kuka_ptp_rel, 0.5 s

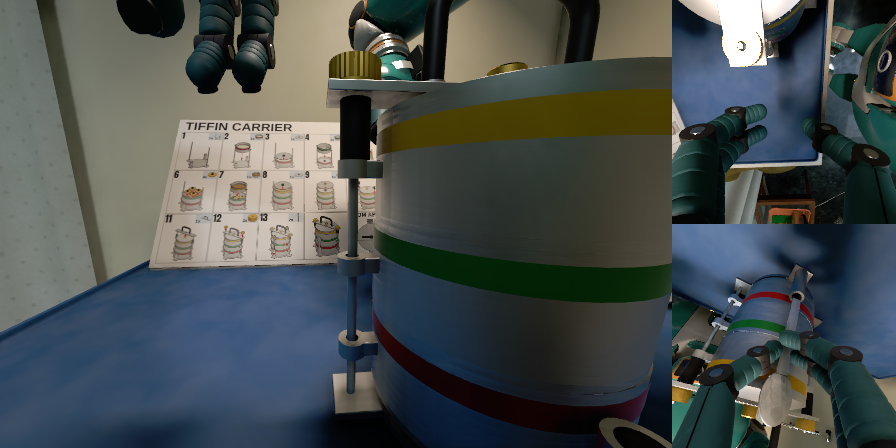R joints 133 19 -102 52 -41 113 -85, 447 16 156, -49 -28 -83, 73 -64 -22, 1, tips 0 -10 145, 12 4 145, -12 12 147. L joints 125 65 -57 135 -55 96 -62, 281 112 213, 1 0 -100, -97 -25 -1, 32, tips 0 25 145, 12 -24 147, -12 -24 147. Torso joints 416. Base. Head 16 11. Camera 190 26 153, 94 28 -18, 28 -96 0

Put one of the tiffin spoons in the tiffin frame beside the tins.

R: PTP_REL {A1 -1.46, A2 0.33, A3 -0.28, A4 -0.77, A5 2.03, A6 -0.10, A7 4.54}
R: GRIP(0.0)
L: GRIP(32.0)
